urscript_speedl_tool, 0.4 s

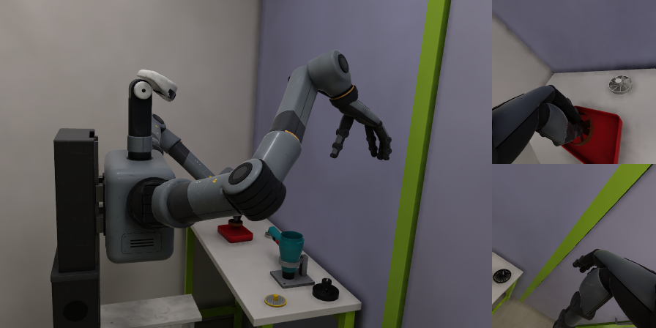R 280 193 1053, 0 100 0, 95 0 31, 96, tips 17 -13 122, 29 106 123, 6 107 125, -18 107 121. L -2 629 1769, 0 100 1, -25 1 -97, 6, tips 17 -36 123, 24 -58 125, 6 -61 123, -14 -43 57. Base. Camera 717, 1 22 98, 100 -6 0

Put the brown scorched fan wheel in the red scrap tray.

speedl(in_tool([0.000, 0.000, 0.000, 0.00, 0.00, 0.00]), a=5) # right
rq_move(0) # right
set_thumb([0.000, 0.000, 0.000]) # right
set_index([0.000, 0.000, 0.000]) # right
set_middle([0.000, 0.000, 0.000]) # right
set_ring([0.000, 0.000, 0.000]) # right
speedl(in_tool([0.000, 0.000, 0.018, 0.00, 0.00, 0.00]), a=5) # left
rq_move(255) # left
set_thumb([0.000, 0.000, 0.000]) # left
set_index([0.000, 0.000, 0.000]) # left
set_middle([0.000, 0.000, 0.000]) # left
set_ring([0.000, 0.000, 0.000]) # left
set_base([0.000, 0.000, 0.000])
